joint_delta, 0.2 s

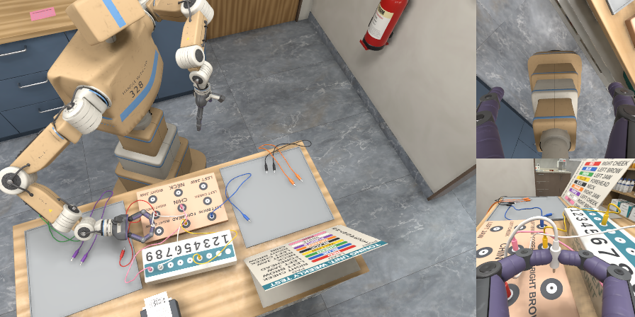R joints 117 132 -145 104 -6 35 139, 309 -495 105, 91 36 -20, 37 -93 0, 5, tips 0 -12 129, 0 10 129. L joints 118 -14 -103 78 -76 29 -87, 347 -18 187, 0 0 -100, 0 -100 0, 126, tips 0 75 146, 0 -74 147. Torso joints 531. Base. Camera 656 -784 1310, -10 47 -88, 96 26 3

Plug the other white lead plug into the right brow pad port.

R634578486430350536384495t500512492i500481487 L501499500498499502498500 T499 B500500500
